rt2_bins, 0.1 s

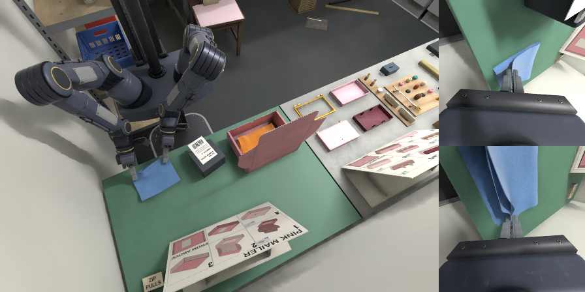R 406 -270 853, 59 -19 -78, 80 0 60, 2. L 388 -126 855, 55 -46 -70, 78 -2 63, 2. Base. Camera 855 -50 1754, -42 17 -89, 42 91 -3

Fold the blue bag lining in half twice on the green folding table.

0 128 128 128 128 128 127 247 128 128 128 128 128 128 255 128 128 128
